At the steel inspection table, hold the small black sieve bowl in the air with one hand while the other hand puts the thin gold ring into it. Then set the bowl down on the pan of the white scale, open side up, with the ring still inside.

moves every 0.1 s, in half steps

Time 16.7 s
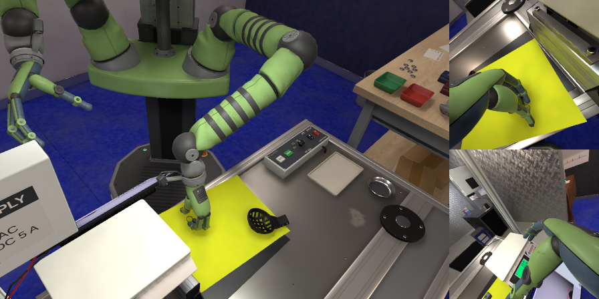C543 R421619386573559465453506412118t515472641i523610644m506610644e370527500 L488704390475593526436464568030t515482647i523437644m506436644e553596445

L486498516
hold
L503498497
L509498492
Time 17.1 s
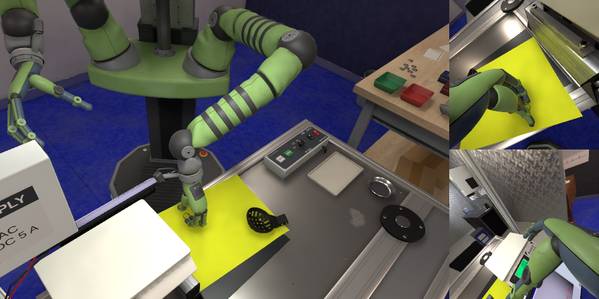C543 R421619386573559465453506412118t515472641i523610644m506610644e370527500 L486703392475593526436464568030t515482647i523437644m506436644e553596445

L512498496
L509498503
L508498509
hold
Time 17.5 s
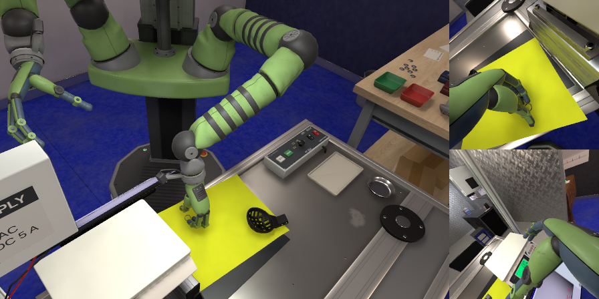C543 R421619386573559465453506412118t515472641i523610644m506610644e370527500 L488703392475593526436464568030t515482647i523437644m506436644e554596446

L503498505
hold
hold
hold
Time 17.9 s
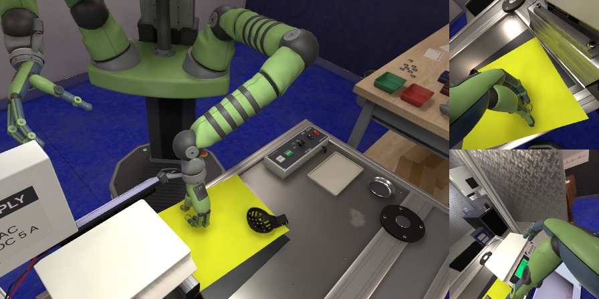C543 R421619386573559465453506412118t515472641i523610644m506610644e370527500 L488703392475593526436464568030t515482647i523437644m506436644e554595446

hold
L502494501
L503490497
L508488488
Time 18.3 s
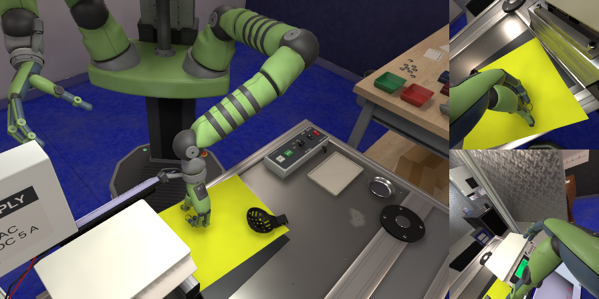C543 R421619386573559465453506412118t515472641i523610644m506610644e370527500 L488703392475593526436464568030t515482647i523437644m506436644e554595446

L513492481
L515498480
L511506485
L507510492
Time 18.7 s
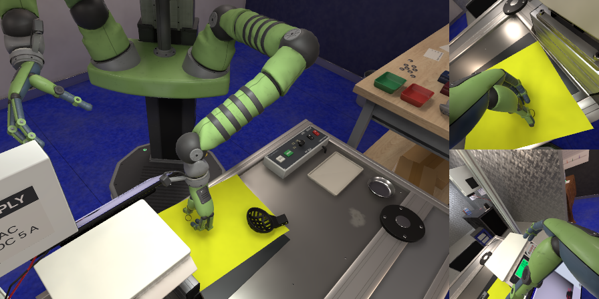C543 R421619386573559465453506412118t515472641i523610644m506610644e370527500 L491702388475593526436464568030t515482647i523437644m506436644e554595446

L503512497
L503508497
L506504494
L512502489
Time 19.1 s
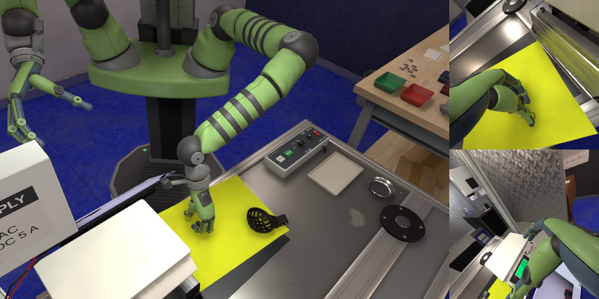C543 R421619386573559465453506412118t515472641i523610644m506610644e370527500 L491704387475593526436464568029t515482647i523439644m506438643e554597446

L517500487i500498500
L520500484i500497501
L518500483m501497501
L519500481i500497501e506514500
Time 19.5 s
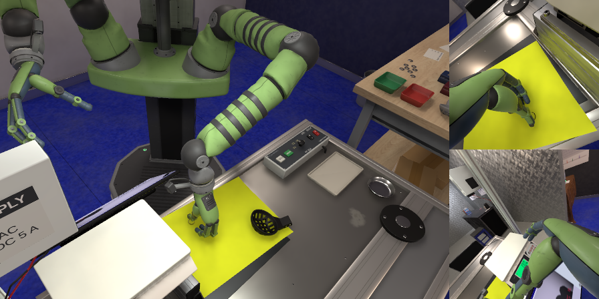C543 R421619386573559465453506412118t515472641i523610644m506610644e370527499 L494704384475593526436464568029t515482647i523438644m506438643e555597446

L519502481
L521502482i500496501
L518502483
L518502483m500497501
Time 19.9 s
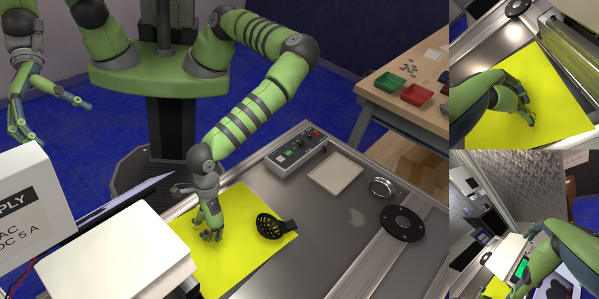C543 R421619386573559465453506412118t515472641i523610644m506610644e370527499 L498704381476593526436464568030t515482647i523438644m506437643e556599446

L518502483
L521502482
L520502484
L516502489
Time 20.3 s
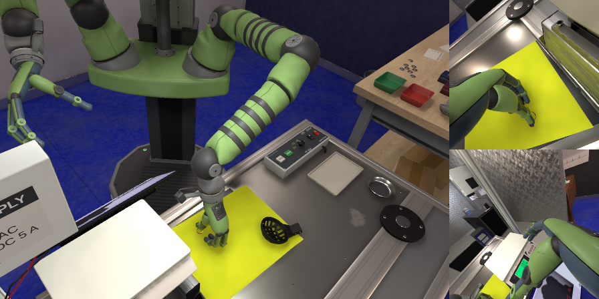C543 R421619386573559465453506412118t515472641i523610644m506610644e370527499 L501704377475593526436464568030t515482647i523437644m506437643e556599446

L511500493i501496500
L507494498
L506488500i501496501
L505482504
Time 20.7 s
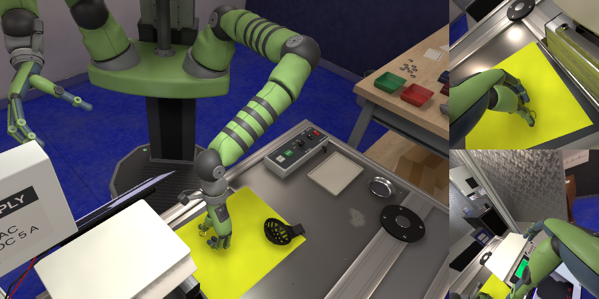C543 R421619386573559465453506412118t515472641i523610644m506610644e370527499 L503703376475593526436464568033t515482647i524434644m506435644e556599446

L503482503i500502500m500501500
Lm500502500
L501494503i499503499
hold
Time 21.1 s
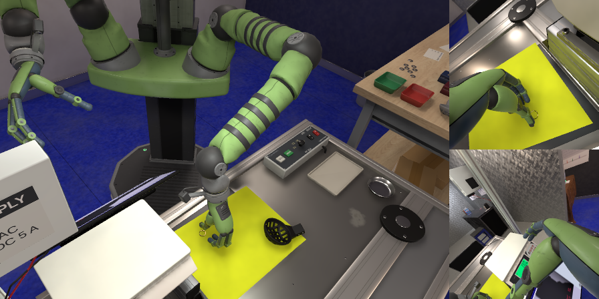C543 R421619386573559465453506412118t515472641i523610644m506610644e370527500 L503701376475593526436464568031t515482647i523436644m506436644e557598447

hold
hold
L497500503497498503500
L492504506494496506500
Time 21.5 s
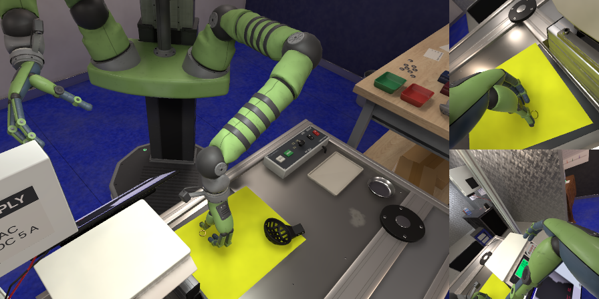C543 R421619386573559465453506412118t515472641i523610644m506610644e370527500 L503701376475593526436464568031t515482647i523436643m506436644e557598447

L489508509491494509500
L486508510490494511500
L485506512491496508500e515508507
L487504515
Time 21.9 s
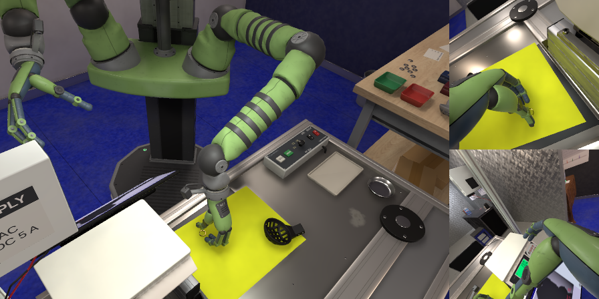C543 R421619386573559465453506412118t515472641i523610644m506610644e370527500 L501703377469593520436464567031t515482647i523436643m506436644e560598448

L486502516497500501500
L484498518
L484498518
L483498520
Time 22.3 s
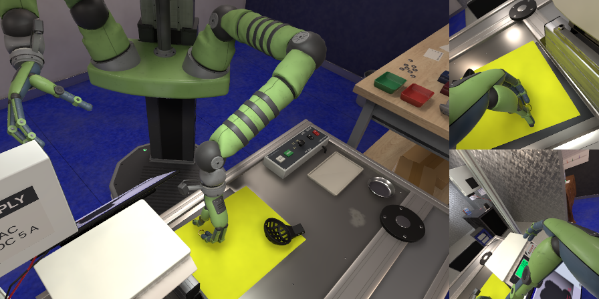C543 R421619386573559465453506412118t515472641i523610644m506610644e370527500 L498703380468593518436465568031t515482647i523436643m506436644e560598449

L484498518
L483498520
L486498516
L489500513
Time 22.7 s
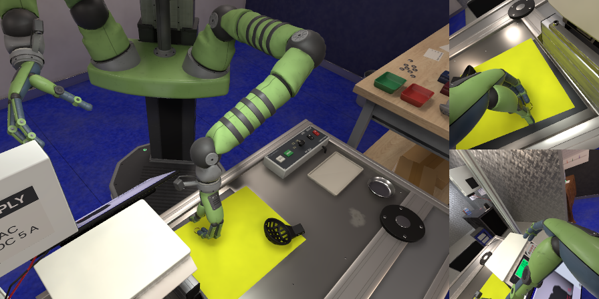C543 R421619386573559465453506412118t515472641i523610644m506610644e370527500 L495703383468593518436465568031t515482647i523436643m506436644e559597449

hold
hold
hold
hold
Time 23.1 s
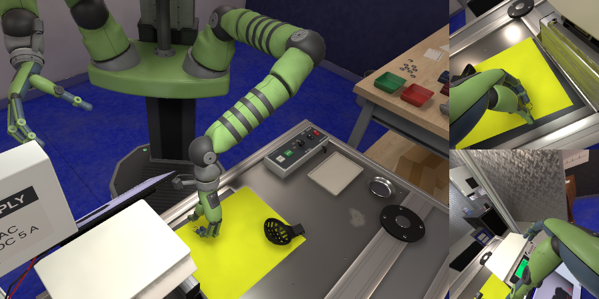C543 R421619386573559465453506412118t515472641i523610644m506610644e370527500 L494703383468593518436465568031t515482647i523436643m506436644e559596448

L496498505
L491498509503500499500
L487498515
L482498517503502497500
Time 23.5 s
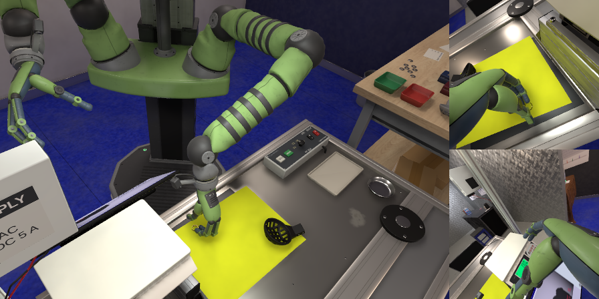C543 R421619386573559465453506412118t515472641i523610644m506610644e370527500 L493703385469593519435464567031t515482647i523436643m506436644e558596448

L480498521
L478496522
L480498523
L480498523e497504497
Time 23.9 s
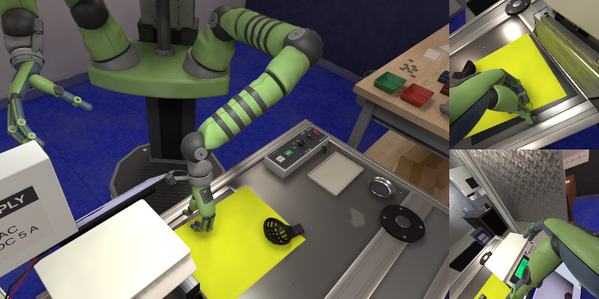C543 R421619386573559465453506412118t515472641i523610644m506610644e370527500 L490703388470593520436464568031t515482647i523436643m506436644e557595447

L480498521
L480498521
L484498516
L489498513
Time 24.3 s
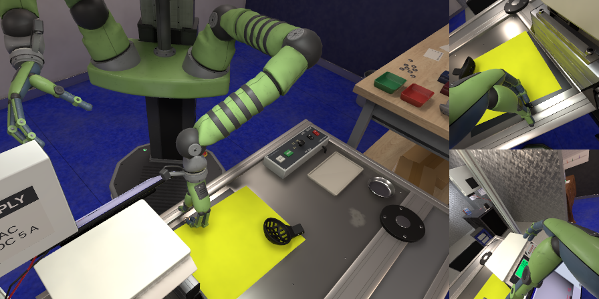C543 R421619386573559465453506412118t515472641i523610644m506610644e370527499 L487703391470593520436464568031t515482647i523436643m506436644e556595447

hold
hold
hold
hold
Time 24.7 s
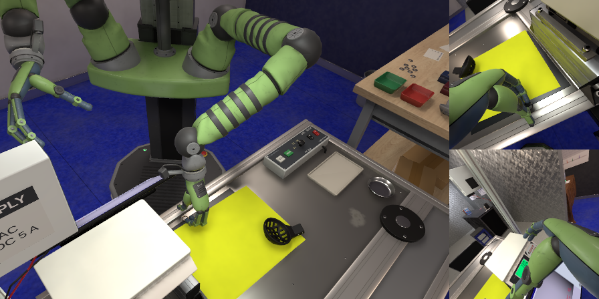C543 R421619386573559465453506412118t515472641i523610644m506610644e370527499 L486703392470593520436464568031t515482647i523436643m506436644e556595447

hold
hold
hold
L499500502503502497500
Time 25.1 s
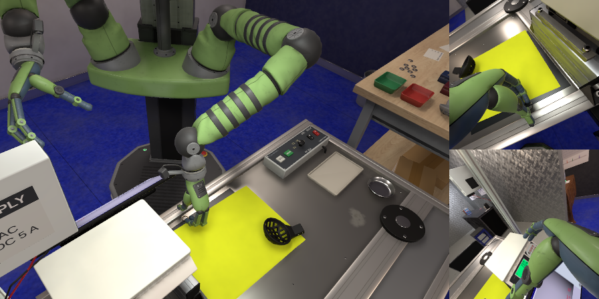C543 R421619386573559465453506412118t515472641i523610644m506610644e370527499 L486703392470593521436464568031t515482647i523436643m506436644e556595447

L500500500506504494500
L497500501507504492500
L497498503507504492500
L496498507
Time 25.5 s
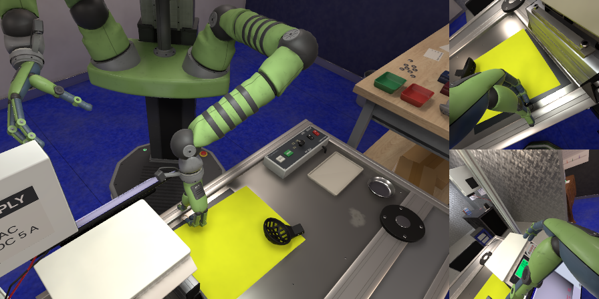C543 R421619386573559465453506412118t515472641i523610644m506610644e370527499 L486703393475593525436464568031t515482647i523436643m506436644e553595446

L495498509
L495498509
L493498508
L493498508
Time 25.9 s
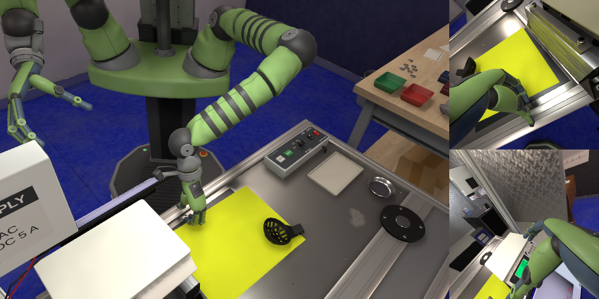C543 R421619386573559465453506412118t515472641i523610644m506610644e370527499 L485703394475593526436464568031t515482647i523436644m506436644e552595445

L492498510
L492500510i500502500
L500500500
Li500505500
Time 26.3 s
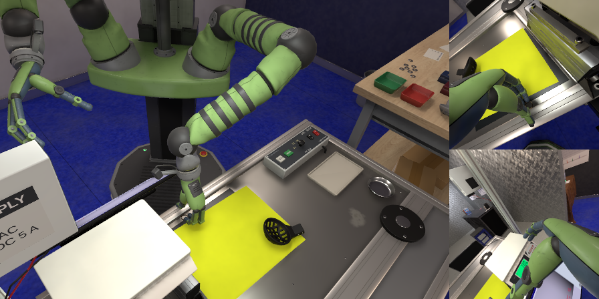C543 R421619386573559465453506412118t515472641i523610644m506610644e370527499 L485703394475594525436465568031t515482647i523434644m506436644e552595445

Li500505500
Li500504500
hold
L499500504
hold
L498502506i499503499
L496502507
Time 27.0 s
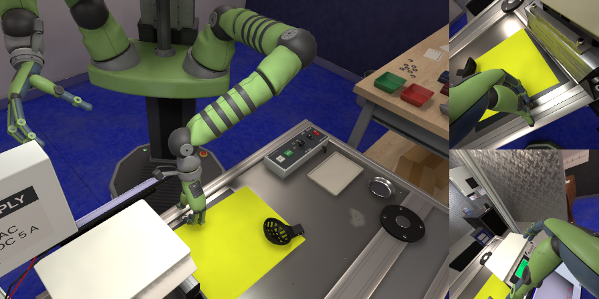C543 R421619386573559465453506412118t515472641i523610644m506610644e370527499 L485703394475594525435465568030t515482647i523437644m506436644e552595445

L495502509
hold
L497498509
L495496509
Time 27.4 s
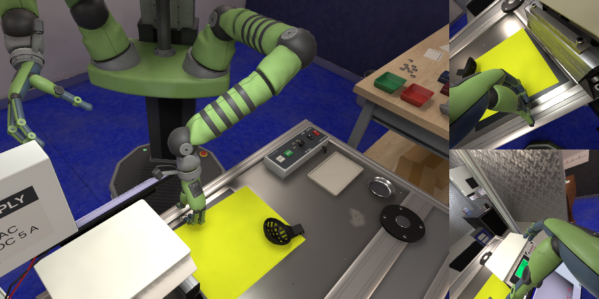C543 R421619386573559465453506412118t515472641i523610644m506610644e370527499 L485703394475594525435465568031t515482647i523435644m506436644e552594445

L494492511i499505498
L492490510
L490488511i499507498
L487488513i499508498
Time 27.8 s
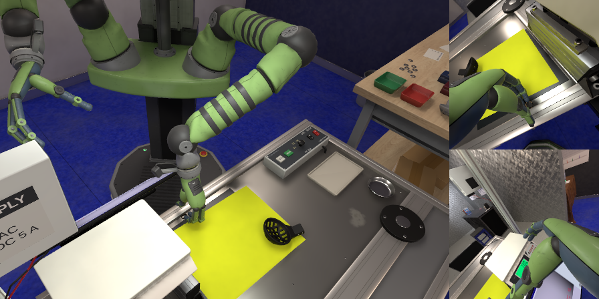C543 R421619386573559465453506412118t515472641i523610644m506610644e370527500 L484702395476594525435465568032t515482647i523433644m506436644e552593446

L486492516
L485494518i500509498
L486498516
L490494511i501500500
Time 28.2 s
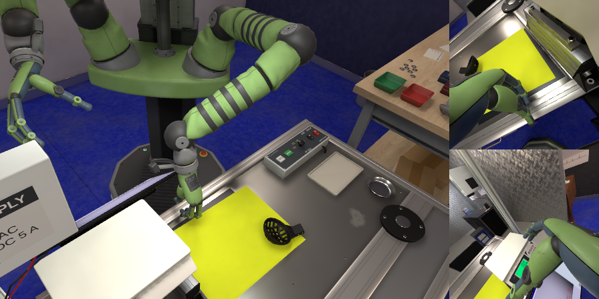C543 R421619386573559465453506412118t515472641i523610644m506610644e370527500 L482700397475593525436465568028t515482647i523442642m506436644e551592446

L491492509i500496501
L495488509i500495502
L498484506i500495502
L505484497
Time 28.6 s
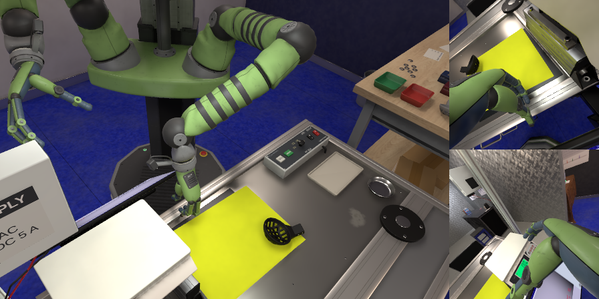C543 R421619386573559465453506412118t515472641i523610644m506610644e370527499 L481699398475593526436464568030t515482647i523438644m506436644e551591446

L513490487i500499500
L519496481
L519500481
L515500488
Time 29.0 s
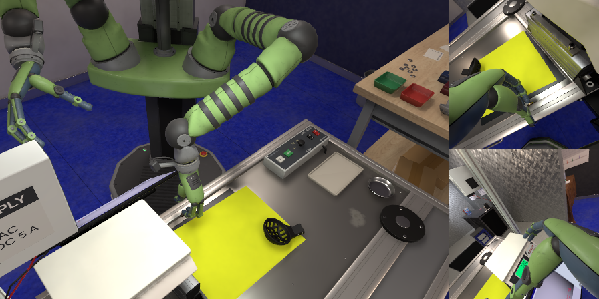C543 R421619386573559465453506412118t515472641i523610644m506610644e370527499 L483698395475593526436464568030t515482647i523437644m506436644e552590446

hold
hold
L500498500
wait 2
R505494497499498502500t500505502i500495500m500494500 L509492499498500499500t500506499i500494500m500494499e509504503
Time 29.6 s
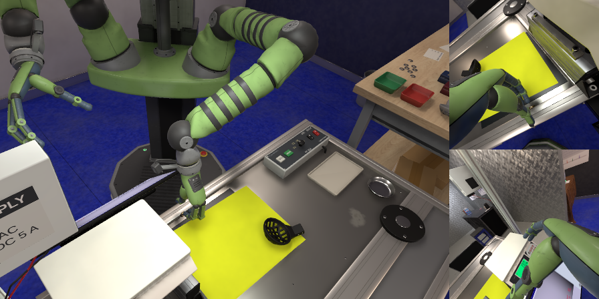C543 R421619386573559465453506412118t515472641i523610644m506610644e370527499 L484698394475593526436464568030t515482647i523437644m506436644e552591446

R511488491500492506500t500511502i500489500m500489500 L521484492496500501500t500510499i500490500m500490500
R528480480503486511500t500511502i500488500m500488500 L544470481491502503500m500491500
R541474471503478516500t500509503i500488500m500488500 L564460473485504506500
R557468462504474520500t500510500i500488500m500488500 L589450466480504508500
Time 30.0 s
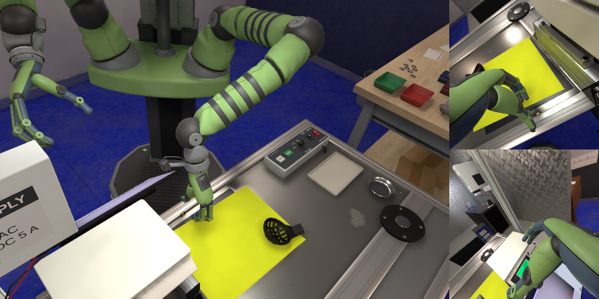C543 R425617383572564471459505409098t515484644i523597644m506597644e369528497 L491694391474594522437467570050t515491646i523427644m506427644e557588450

R565468456503468524500i500488500m500488500 L604450465480504510500e576468563
R573476457504466527500t500507499i500488500m500488500 L616452467478506510500e580472571
R576486460504466527500t500506500i500488500m500488500 L621458471478506510500e579478575
R582500470503466524500i500488500m500488500 L622462475478506510500e573478577
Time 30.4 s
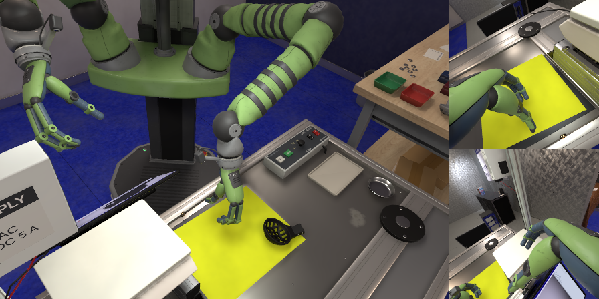C543 R437614376565575487478503403076t515491646i523581644m506581644e365534487 L510686384469595510441473576050t515492646i523427644m506426644e571582462

R583512479503466524500t500508499i500488500m500488500 L626470481477504511500e569484578
R580530487503466524500t500507501i500488500m500488500 L627476485477504511500e565490576
R577540492504466527500t500510502i500494500m500494500 L630482488476504509500e563496578
R572552499504466527500t500512502i500495500m500495500 L630488495476506509500
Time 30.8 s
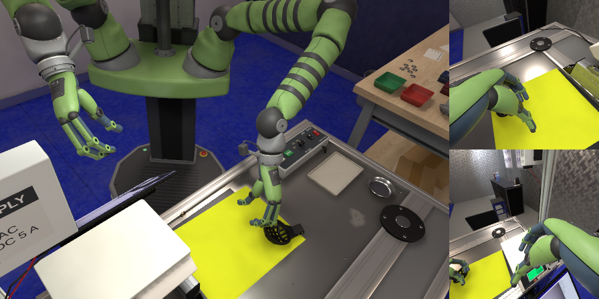C543 R451619373554584502498503400051t515501645i523567644m506567644e368542474 L532681380463593498445480581050t515492646i523427644m506426644e583579476

R568560504504466527500t500511501i500497500m500496500 L631494499476506509500
R564574511504466525500t500511500i500497500m500497500 L631500506477506511500
R562582516503466524500t500499500m500499500 L629508511478504510500
R561594520503466524500t500507501i499494498m500497499 L628518521478504510500e551534570
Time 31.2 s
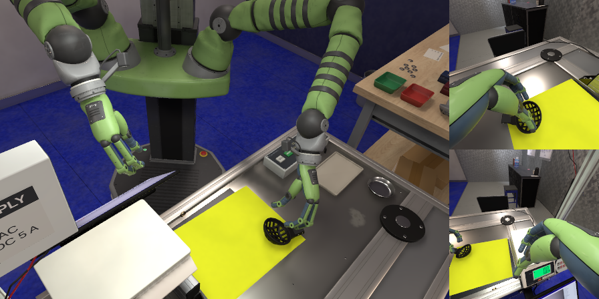C543 R461629375540591513516507402035t515514646i523564644m506564644e376551462 L552681380458590488449487585050t515492646i523427644m506426644e592581489

R558600523503468524500t500503500i500499500m500499500e551556443 L621528530476504509500e548540566
R554608526504468525500i500501500 L603538538478504510500e544546563
R549612529504468525500t499500500i500502501 L584542540480504508500e534542551
R545612530504468525500t499502500i500501500m500501500 L555536537485504506500e527540540
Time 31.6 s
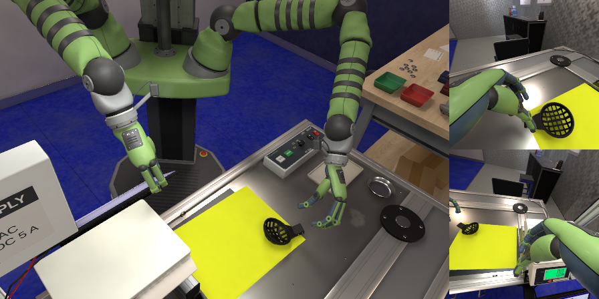C543 R472651380519596522536514408031t515517647i523563644m506563644e385561453 L575687385453585477452497587050t515492646i523427644m506426644e600587500

R541614530503468524500 L532526530490502505500e521534532
R538616532503468524500 L513512517e513524517
R534618532503466524500 L503504509e506510508
R532618532504466525500
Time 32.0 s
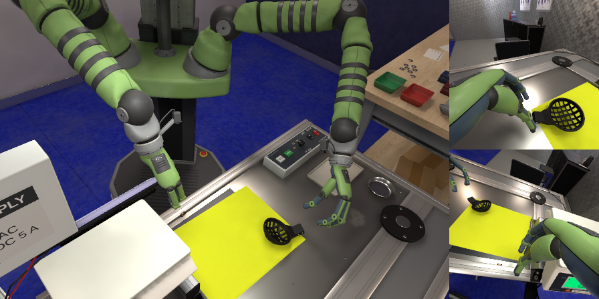C543 R478672385500596526551523417030t515518647i523563643m506563644e396572446 L579691388450583473453500588050t515492646i523427644m506426644e603592505

R526618530504468525500
R522608528503472522500
R516596527502474520500
R512570521499480515500
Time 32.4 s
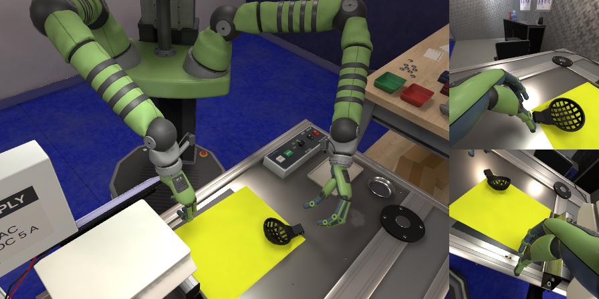C543 R481690389483595527561532427030t515519647i523563643m506563644e407585442 L579691388451583473452500588050t515492646i523427644m506426644e602592505

R506548515501486511500
R502522507
hold
hold
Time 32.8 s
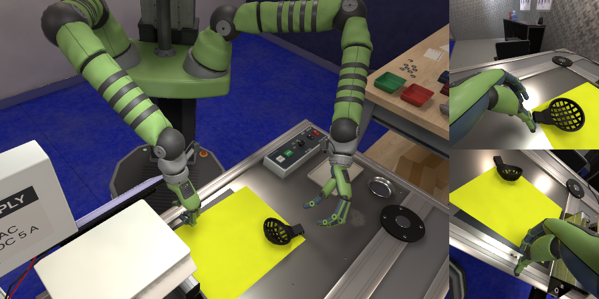C543 R482698392475593526564536433030t515519647i523563643m506563644e410589441 L579691388451583474452500588050t515492646i523427644m506426644e602592505

hold
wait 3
R497496503
hold
hold
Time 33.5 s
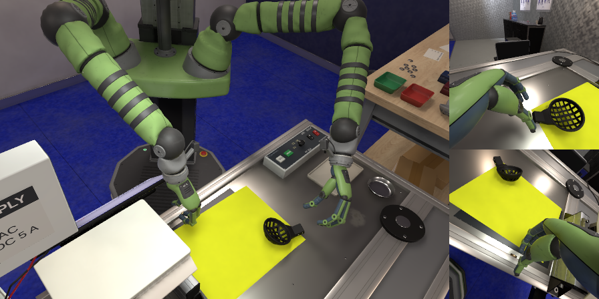C543 R482698392475593526564536433030t515519647i523563643m506563644e410589441 L579691388451583474452500588050t515492646i523427644m506426644e602592505

hold
R499506502 L496500501
R501514504 L492504497
R501524504 L485510495
R500526506 L479516493
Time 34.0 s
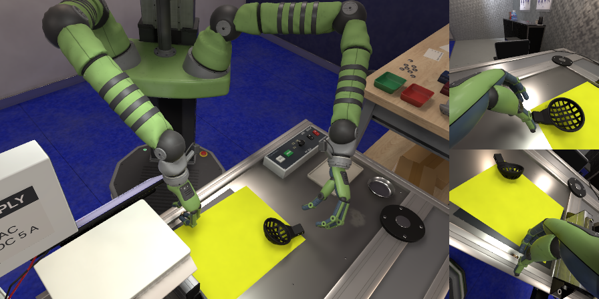C543 R482700392475593526564536433030t515519647i523563643m506563644e411590441 L578692388451583474453500588050t515492646i523427644m506426644e603594505

R494522511 L474518489
R489512515 L474520489
R484504516 L476522490
R487500513t500502500i500498500m500497500 L480526491
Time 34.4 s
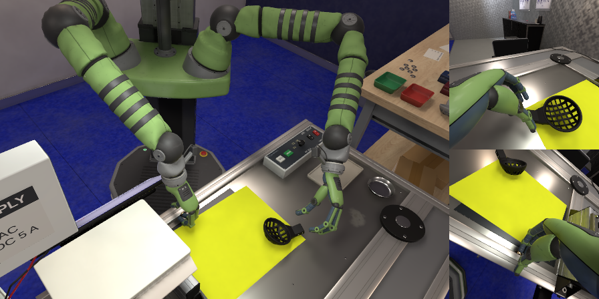C543 R481703394475593526564536433030t515519647i523563643m506563644e411590441 L574696385450583474453500588050t515492646i523427644m506426644e605604506

R494498506t500505500i500496500m500495500 L482528492
R499498502m500495500 L483528494
R500498500t500505500i500501500m500501500 L485530495
R500498500t500504500m500501500 L488528498
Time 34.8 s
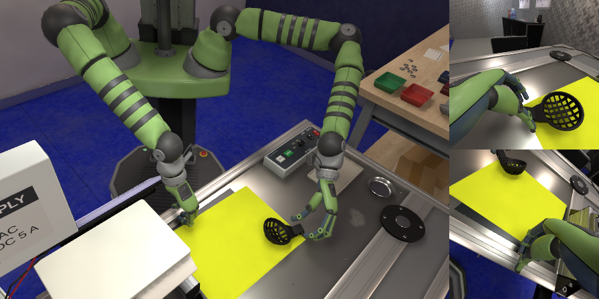C543 R481703394475593526564536433022t515524647i523561644m506561644e410589441 L571702384450583474452500588050t515492646i523427644m506426644e606612505

R503498499t500504500 L490522499
R503498497t500504500 L494514500t500497500i500503500m500503500
R503496497t500504499 Lt500495501i500505500m500506500
R503496499t500504499 Li500505500
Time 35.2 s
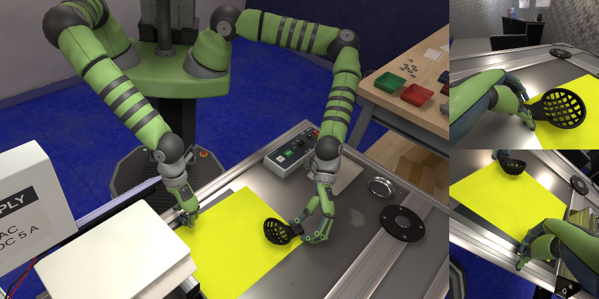C543 R481703393475593526564536433018t515529646i523562644m506562644e411590441 L570705383451583474452500588043t515488647i523430644m506430644e606617505

R503496499t500504499 L499498502t500495500i500505500m500506500
R503498499t500505499 Li500505500m500506500
R501498498t500505499 Lt500497500i500505500m500506500
R501498498t500501500i500499500m500498499 Lt500499500i500505500m500502500
